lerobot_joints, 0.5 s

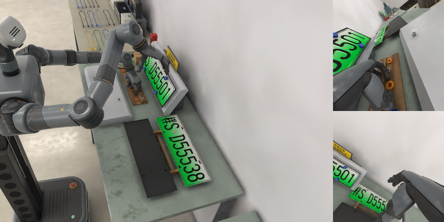R joints 99 49 -57 91 74 -95 61, 629 -53 488, 0 0 -100, 100 0 0, 96, tips 17 -13 122, 29 106 123, 6 107 125, -18 107 121. L joints 32 50 -22 64 92 -71 -67, 615 377 10, 1 -4 -100, -47 88 -4, 16, tips 18 -24 108, 26 -69 109, 6 -44 75, -13 -41 66. Torso joints 720. Base. Camera 388 -1045 1209, 23 69 -69, 97 -23 9
{"right_j1.pos": 99.0, "right_j2.pos": 49.0, "right_j3.pos": -57.2, "right_j4.pos": 91.4, "right_j5.pos": 73.9, "right_j6.pos": -95.2, "right_j7.pos": 61.0, "right_grip.pos": 100, "right_thumb_x.pos": 16.9, "right_thumb_y.pos": -12.8, "right_thumb_z.pos": 121.9, "right_index_x.pos": 29.1, "right_index_y.pos": 106.0, "right_index_z.pos": 123.5, "right_middle_x.pos": 5.6, "right_middle_y.pos": 107.0, "right_middle_z.pos": 124.6, "right_ring_x.pos": -18.0, "right_ring_y.pos": 106.9, "right_ring_z.pos": 121.1, "left_j1.pos": 32.5, "left_j2.pos": 50.0, "left_j3.pos": -21.8, "left_j4.pos": 63.7, "left_j5.pos": 91.6, "left_j6.pos": -70.7, "left_j7.pos": -66.9, "left_grip.pos": 17, "left_thumb_x.pos": 17.6, "left_thumb_y.pos": -23.6, "left_thumb_z.pos": 107.9, "left_index_x.pos": 26.0, "left_index_y.pos": -68.7, "left_index_z.pos": 109.0, "left_middle_x.pos": 5.6, "left_middle_y.pos": -43.8, "left_middle_z.pos": 75.0, "left_ring_x.pos": -13.1, "left_ring_y.pos": -40.6, "left_ring_z.pos": 66.3, "t1.pos": 720.2, "forward.pos": 0.0, "left.pos": 0.0, "turn_left.pos": 0.0}

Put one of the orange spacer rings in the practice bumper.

{"right_j1.pos": 99.0, "right_j2.pos": 48.9, "right_j3.pos": -57.2, "right_j4.pos": 91.3, "right_j5.pos": 73.9, "right_j6.pos": -95.2, "right_j7.pos": 61.0, "right_grip.pos": 100, "right_thumb_x.pos": 16.8, "right_thumb_y.pos": -12.7, "right_thumb_z.pos": 121.9, "right_index_x.pos": 29.1, "right_index_y.pos": 105.9, "right_index_z.pos": 123.5, "right_middle_x.pos": 5.6, "right_middle_y.pos": 107.0, "right_middle_z.pos": 124.6, "right_ring_x.pos": -18.0, "right_ring_y.pos": 106.8, "right_ring_z.pos": 121.1, "left_j1.pos": 32.4, "left_j2.pos": 50.0, "left_j3.pos": -21.9, "left_j4.pos": 63.8, "left_j5.pos": 91.5, "left_j6.pos": -70.7, "left_j7.pos": -66.8, "left_grip.pos": 11, "left_thumb_x.pos": 17.7, "left_thumb_y.pos": -26.7, "left_thumb_z.pos": 107.0, "left_index_x.pos": 25.6, "left_index_y.pos": -64.0, "left_index_z.pos": 108.7, "left_middle_x.pos": 5.6, "left_middle_y.pos": -43.8, "left_middle_z.pos": 74.0, "left_ring_x.pos": -13.1, "left_ring_y.pos": -40.8, "left_ring_z.pos": 66.3, "t1.pos": 720.2, "forward.pos": -0.1, "left.pos": 0.0, "turn_left.pos": 0.0}
